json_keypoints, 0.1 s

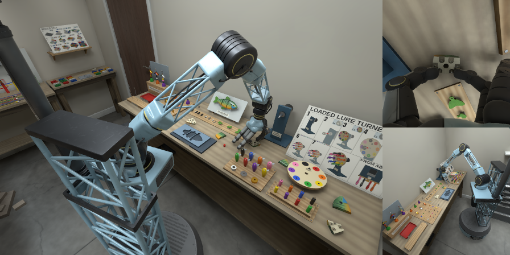R 607 -438 18, 0 0 -100, -66 75 1, 31, tips 0 -28 158, 30 122 159, 0 26 160, -30 122 159. Base. Camera -332 -458 773, 73 35 -59, 40 -92 -4
{"arm": {"points": [607.6, -438.4, 138.3, 624.1, -457.1, 18.2, 590.3, -418.7, 18.4], "thumb": [0.0, -28.3, 157.5], "index": [30.3, 122.1, 159.3], "middle": [0.0, 26.2, 159.7], "ring": [-30.3, 122.1, 159.3]}, "base": [0.0, 0.0, 0.000]}

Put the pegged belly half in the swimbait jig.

{"arm": {"points": [607.1, -439.0, 136.8, 624.2, -458.4, 16.6, 589.2, -418.7, 16.9], "thumb": [0.0, -28.9, 157.9], "index": [30.3, 126.0, 155.5], "middle": [0.0, 27.0, 160.3], "ring": [-30.3, 126.0, 155.5]}}
